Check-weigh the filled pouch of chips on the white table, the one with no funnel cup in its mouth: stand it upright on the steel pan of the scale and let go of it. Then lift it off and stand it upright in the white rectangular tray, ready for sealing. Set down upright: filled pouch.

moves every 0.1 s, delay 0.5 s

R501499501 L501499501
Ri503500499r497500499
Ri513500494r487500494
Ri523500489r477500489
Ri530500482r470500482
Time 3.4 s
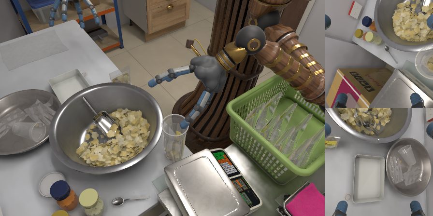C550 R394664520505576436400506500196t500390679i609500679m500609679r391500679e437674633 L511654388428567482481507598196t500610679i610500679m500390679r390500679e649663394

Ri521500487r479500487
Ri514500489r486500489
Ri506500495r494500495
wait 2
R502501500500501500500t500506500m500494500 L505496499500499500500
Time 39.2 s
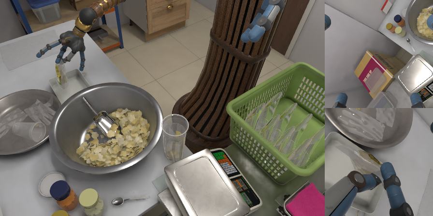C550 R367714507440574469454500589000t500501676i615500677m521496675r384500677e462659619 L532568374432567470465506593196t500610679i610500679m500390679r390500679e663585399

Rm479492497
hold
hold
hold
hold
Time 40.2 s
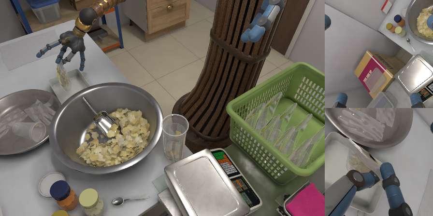C550 R367714507440574469454500589000t500498678i615500677m521496675r384500677e462659619 L532568374432567470465506593196t500610679i610500679m500390679r390500679e663585399

Rm480485493
hold
hold
hold
hold
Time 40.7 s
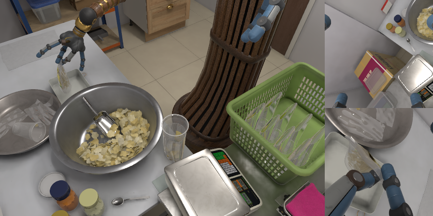C550 R367714507440574469454500589000t500498677i615500677m520500677r384500677e462659619 L532568374432567470465506593196t500610679i610500679m500390679r390500679e663585399

hold
hold
hold
hold
hold
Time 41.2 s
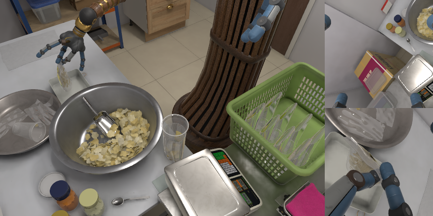C550 R367714507440574469454500589000t500498678i615500677m521495675r384500677e462659619 L532568374432567470465506593196t500610679i610500679m500390679r390500679e663585399

hold
hold
hold
hold
hold
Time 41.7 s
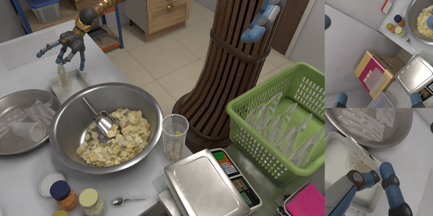C550 R367714507440574469454500589000t500498678i615500677m521494674r384500677e462659619 L532568374432567470465506593196t500610679i610500679m500390679r390500679e663585399

hold
hold
hold
hold
hold
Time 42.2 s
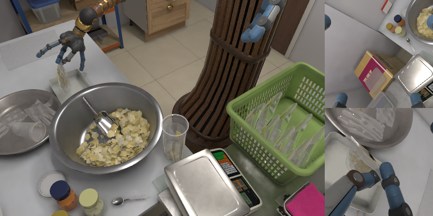C550 R367714507440574469454500589000t500498678i615500677m521494674r384500677e462659619 L532568374432567470465506593196t500610679i610500679m500390679r390500679e663585399

hold
hold
hold
hold
hold
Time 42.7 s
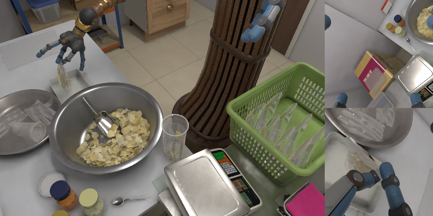C550 R367714507440574469454500589000t500498678i615500677m521494674r384500677e462659619 L532568374432567470465506593196t500610679i610500679m500390679r390500679e663585399

hold
hold
hold
hold
hold
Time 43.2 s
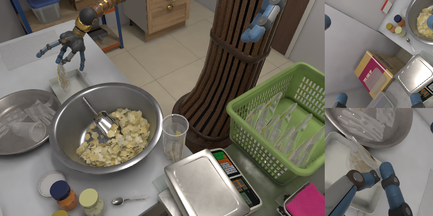C550 R367714507440574469454500589000t500498678i615500677m521494674r384500677e462659619 L532568374432567470465506593196t500610679i610500679m500390679r390500679e663585399

hold
hold
hold
hold
hold
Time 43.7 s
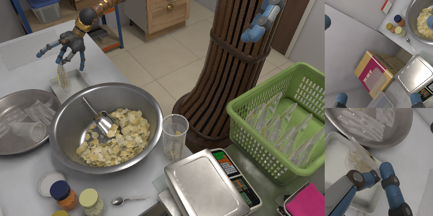C550 R367714507440574469454500589000t500498678i615500677m521494674r384500677e462659619 L532568374432567470465506593196t500610679i610500679m500390679r390500679e663585399

hold
hold
hold
hold
hold
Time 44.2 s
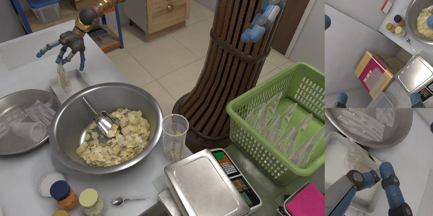C550 R367714507440574469454500589000t500498678i615500677m521494674r384500677e462659619 L532568374432567470465506593196t500610679i610500679m500390679r390500679e663585399

hold
hold
hold
hold
hold
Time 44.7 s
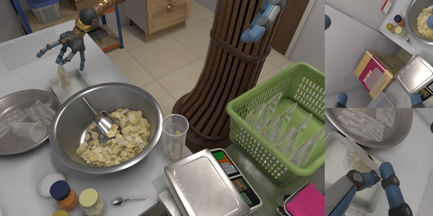C550 R367714507440574469454500589000t500498678i615500677m521494674r384500677e462659619 L532568374432567470465506593196t500610679i610500679m500390679r390500679e663585399

hold
hold
hold
hold
hold
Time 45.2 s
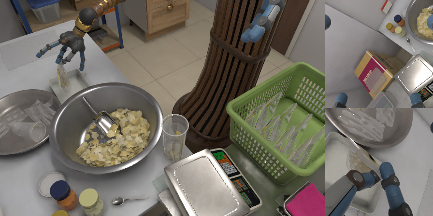C550 R367714507440574469454500589000t500498678i615500677m521494674r384500677e462659619 L532568374432567470465506593196t500610679i610500679m500390679r390500679e663585399

hold
hold
hold
hold
hold
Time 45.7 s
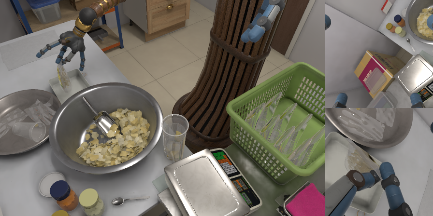C550 R367714507440574469454500589000t500498678i615500677m521494674r384500677e462659619 L532568374432567470465506593196t500610679i610500679m500390679r390500679e663585399

hold
hold
hold
hold
hold
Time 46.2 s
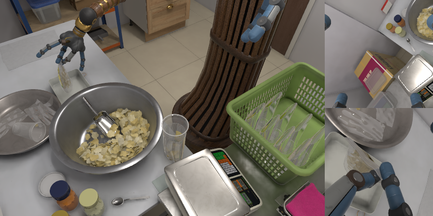C550 R367714507440574469454500589000t500498678i615500677m521494674r384500677e462659619 L532568374432567470465506593196t500610679i610500679m500390679r390500679e663585399

R503506504
R505514506
R506520507e508507500
R507522508e508507501
R508523509e510508501
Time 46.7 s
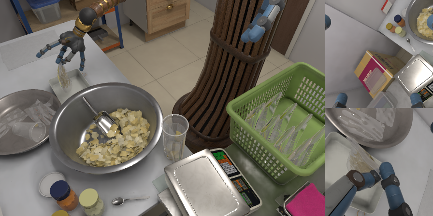C550 R367714507440574469454500589000t500498678i615500677m521494674r384500677e462659619 L532568374432567470465506593196t500610679i610500679m500390679r390500679e663585399

R507523508e509509500
R503519504e505506496
R499516500e500503492
R497511497e496499490
R496507496
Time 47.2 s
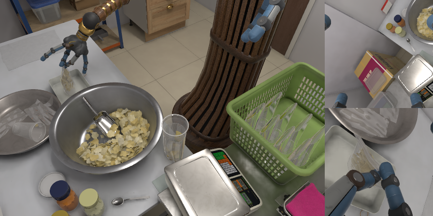C550 R369722509440574469454500589000t500498678i615500677m521494674r384500677e466662620 L533568374432567470465506593196t500610679i610500679m500390679r390500679e663585399

R497503497
hold
hold
hold
hold
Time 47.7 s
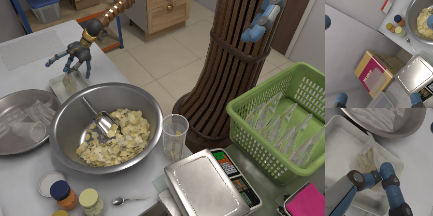C550 R370733510440574469454500589000t500497678i615500677m521496675r384500677e469665618 L533568374432567470465506593196t500610679i610500679m500390679r390500679e663585399

hold
hold
hold
R500499502
hold
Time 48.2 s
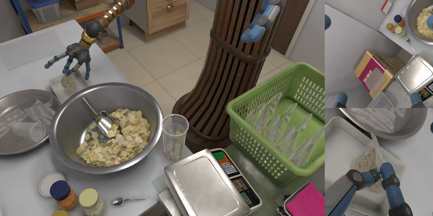C550 R369733509440574469454500589000t500496679i615500677m521496675r384500677e469665617 L533568374432567470465506593196t500610679i610500679m500390679r390500679e663585399

hold
hold
hold
hold
hold
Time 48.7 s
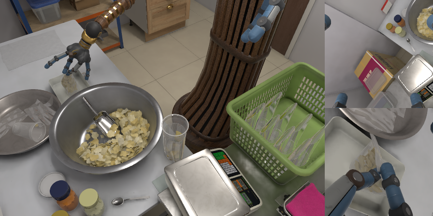C550 R369733509440574469454500589000t500496679i615500677m521496675r384500677e469665617 L532568374432567470465506593196t500610679i610500679m500390679r390500679e663585399

hold
Rt500509495i502500499m482490496r499500499
Rt500494499i511500495m482505503r490500495
Rt500473501i517500491m482531506r477500486
Rt500461503i521500487m481546505r478500486
Rt500463502i516500489m484548502r484500489
Rt500483498i514500489m491540494r490500492
Rt500496498m493527493r493500495
Rt500501499m494518495
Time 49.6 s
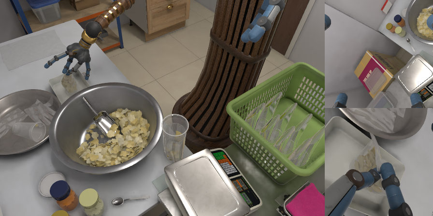C550 R369733509440574469454500589000t500495678i619500676m521496675r382500676e469665617 L533568374432567470465506593196t500610679i610500679m500390679r390500679e663585399

Rm497509499
Ri501500499m499502501
Rm501497503
Rm502494504
Rm502492504
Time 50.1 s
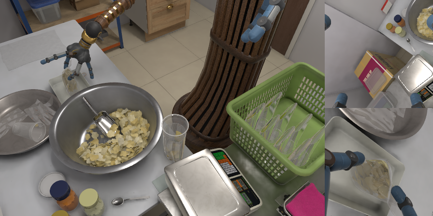C550 R369733509440574469454500589077t500454679i644500659m498551675r356500659e469665617 L533568374432567470465506593196t500610679i610500679m500390679r390500679e663585399

Rm502491503
Rm501492502
Rm501493501
hold
Rm500497500
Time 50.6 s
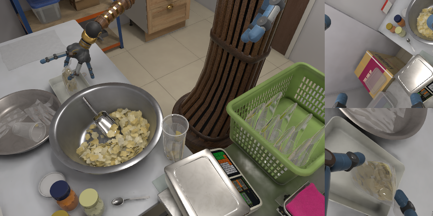C550 R369733509440574469454500589082t500455679i646500658m497556676r354500657e469665617 L533568374432567470465506593196t500610679i610500679m500390679r390500679e663585399

Rm500498500
hold
hold
Rm499501500
hold
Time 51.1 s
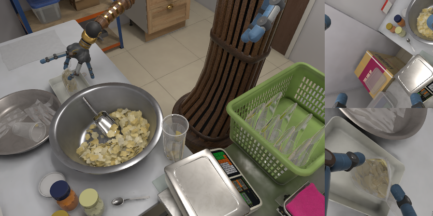C550 R369733509440574469454500589070t500455679i646500658m500545679r354500657e469665617 L533568374432567470465506593196t500610679i610500679m500390679r390500679e663585399

Rm499502500
hold
Rm499502501
hold
hold
Rm499501500
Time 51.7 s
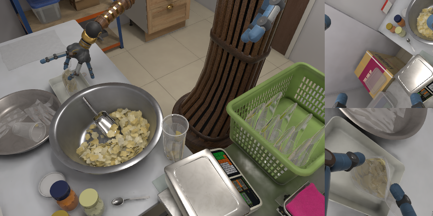C550 R369733509440574469454500589069t500455679i646500658m500543679r354500657e469665617 L533568374432567470465506593196t500610679i610500679m500390679r390500679e663585399

R500500501
hold
R500500502
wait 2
R500494501
R500488501
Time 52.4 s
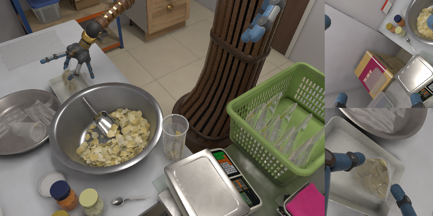C550 R369733509440574469454500589071t500455679i646500658m500545679r354500657e469665617 L533568374432567470465506593196t500610679i610500679m500390679r390500679e663585399

R499485502m499500500
R499485502
R500485501m501500500e493493501
R500485501e492493501
R499484501e493494501
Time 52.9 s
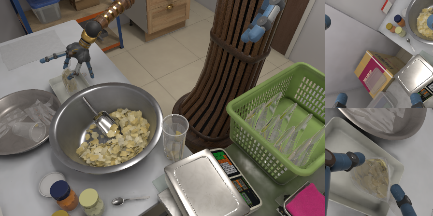C550 R369732509440574469454500589071t500455679i646500658m500545679r354500657e468665617 L532568374432567470465506593196t500610679i610500679m500390679r390500679e663585399

R499484502
R500486502
R500488501
R500493502
hold
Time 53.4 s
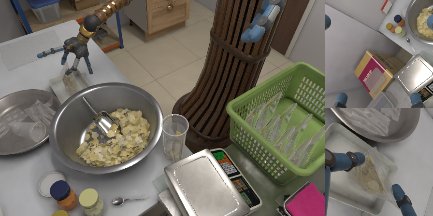C550 R369724509440574469454500589071t500455679i646500657m500545679r354500657e467662619 L533568374432567470465506593196t500610679i610500679m500390679r390500679e663585399

R500499501
hold
hold
hold
hold
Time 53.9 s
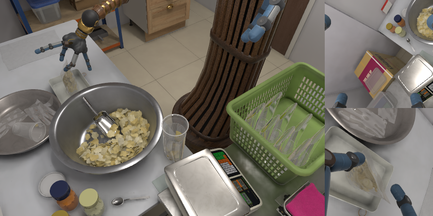C550 R369718509440574469454500589071t500455679i646500657m500545679r354500657e465661620 L533568374432567470465506593196t500610679i610500679m500390679r390500679e663585399

hold
hold
hold
hold
R502493502
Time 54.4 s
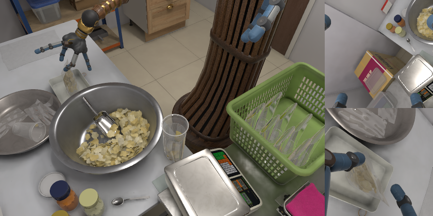C550 R368718509440574469454500589071t500455679i646500657m500545679r354500657e465661620 L532568374432567470465506593196t500610679i610500679m500390679r390500679e663585399

R505485504e496495504
R510475507e497494509
R515468509e500496512
R523467513e505499516
R530469516e509501518
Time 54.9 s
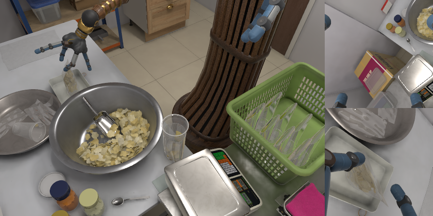C550 R369718509440574469454500589071t500455679i646500657m500545679r354500657e465661620 L532568374432567470465506593196t500610679i610500679m500390679r390500679e663585399

R530473516e510502517
R527477515e508501514
R520484511e505500509
R512490507e502499504
R506495504
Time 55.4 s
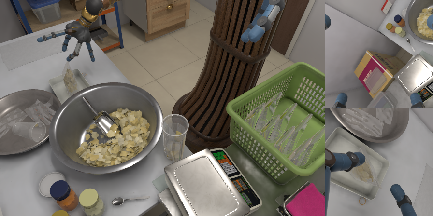C550 R377703514440574469454500589071t500455679i646500657m500545679r354500658e467660627 L532568374432567470465506593196t500610679i610500679m500390679r390500679e663585399

hold
hold
hold
hold
hold
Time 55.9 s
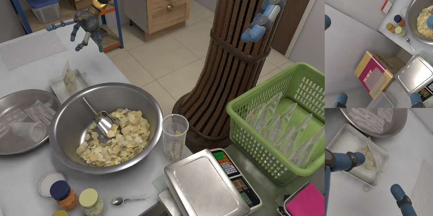C550 R388693519440574469454500589071t500455679i646500657m500545679r354500657e472661635 L533568374432567470465506593196t500610679i610500679m500390679r390500679e663585399

hold
hold
hold
hold
hold
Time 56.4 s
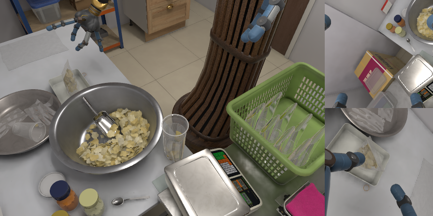C550 R388693520440574469454500589071t500455679i646500657m500545679r354500657e472661636 L532568374432567470465506593196t500610679i610500679m500390679r390500679e663585399

hold
hold
hold
hold
hold
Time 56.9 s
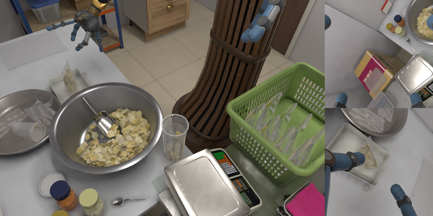C550 R388693520440574469454500589071t500455679i646500657m500545679r354500657e472661636 L532568374432567470465506593196t500610679i610500679m500390679r390500679e663585399

done
